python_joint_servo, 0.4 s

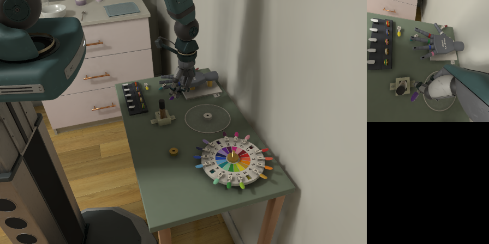R joints -32 56 107 17 -26, 403 212 905, -32 -51 -80, 42 68 -60, 0, tips 45 48 118, 20 48 122, 5 34 82. Torso joints 824. Base. Camera 393 -664 1517, 2 77 -64, 100 -4 -2
arm.servo_j([-0.558, 0.973, 1.874, 0.295, -0.459])
arm.gripper.move(0.000)
arm.move_thumb(0.045, 0.048, 0.118)
arm.move_index(0.020, 0.048, 0.122)
arm.move_middle(0.005, 0.034, 0.082)
torso.move(0.824)
base.move(0.000, 0.000, 0.000)

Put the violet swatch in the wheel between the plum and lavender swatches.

arm.servo_j([-0.325, 0.973, 1.871, 0.299, 0.159])
arm.move_thumb(0.044, 0.049, 0.118)
arm.move_index(0.020, 0.047, 0.121)
